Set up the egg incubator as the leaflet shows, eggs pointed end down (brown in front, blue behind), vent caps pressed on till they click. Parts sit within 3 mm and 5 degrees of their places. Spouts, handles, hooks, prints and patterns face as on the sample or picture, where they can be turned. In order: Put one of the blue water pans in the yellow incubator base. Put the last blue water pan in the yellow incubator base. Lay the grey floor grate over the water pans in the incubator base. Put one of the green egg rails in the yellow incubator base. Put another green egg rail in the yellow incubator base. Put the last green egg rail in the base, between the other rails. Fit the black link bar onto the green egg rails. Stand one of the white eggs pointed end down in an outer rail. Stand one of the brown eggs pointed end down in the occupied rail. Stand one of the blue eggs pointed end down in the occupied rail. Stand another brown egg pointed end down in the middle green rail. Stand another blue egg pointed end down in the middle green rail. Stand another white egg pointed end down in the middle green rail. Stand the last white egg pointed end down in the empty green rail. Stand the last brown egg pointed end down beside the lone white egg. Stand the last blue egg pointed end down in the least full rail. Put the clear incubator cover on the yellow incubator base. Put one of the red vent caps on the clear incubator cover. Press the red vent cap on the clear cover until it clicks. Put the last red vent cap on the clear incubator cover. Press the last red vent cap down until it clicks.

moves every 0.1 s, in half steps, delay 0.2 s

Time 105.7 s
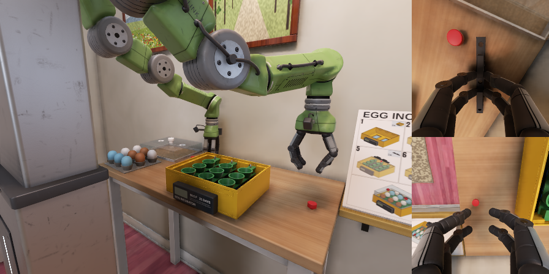C512 R575552384500600500420500560031t518476647i518523647m482524647r482476647e507490346 L509578489500600500528500596009t518512647i518487647m482487647r482513647e459483439

Lt500483491i500525487m500524487r500476487
L499496498i500524488
L499478496t500484492i500523488r500477488e496492495
L501458489502502499500e492490486
L506436471502504499500
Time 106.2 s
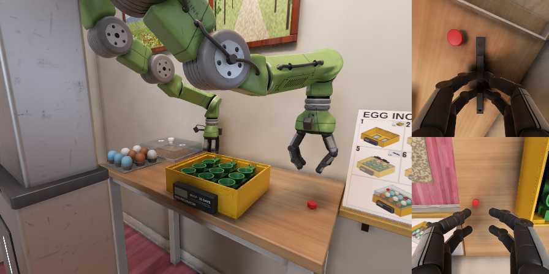C512 R575552384500600500420500560031t518476647i518523647m482524647r482476647e507490346 L509578489500600500528500596006t518511646i518489646m482489646r482511646e459483439

L510428449500508500500
L516428428500512500500
L521440410498516501500
L525452398498516501500
L526462394498516501500
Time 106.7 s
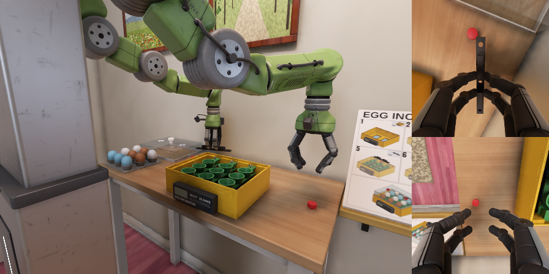C512 R575552384500600500420500560031t518476647i518523647m482524647r482476647e507490346 L511563480501600501533499594006t518511646i518489646m482489646r482511646e454482430

L526472392498518501500
L527478389498518501500
L527482389498518501500
L527484389498518501500
L526488392500518500500e503494468
